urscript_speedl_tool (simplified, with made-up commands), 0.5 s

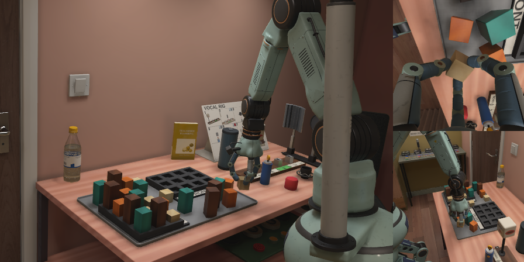R 221 554 1388, -1 100 1, -14 -1 99, 32, tips 0 -21 145, 23 11 146, -23 11 146. Base. Camera 646, 3 28 96, 99 -11 0

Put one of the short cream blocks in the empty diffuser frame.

speedl(in_tool([0.175, 0.092, -0.055, 0.00, 0.00, -0.53]), a=5)
rq_move(225)
set_thumb([0.000, 0.000, 0.000])
set_index([0.000, 0.000, 0.000])
set_middle([0.000, 0.000, 0.000])
set_base([0.000, 0.000, 0.000])
